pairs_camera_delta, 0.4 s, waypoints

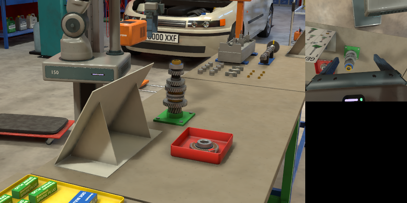R -1 -281 1785, -1 95 31, 18 -30 94, 109. Base. Camera 1420, 1 -95 -30

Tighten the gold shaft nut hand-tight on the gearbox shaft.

done
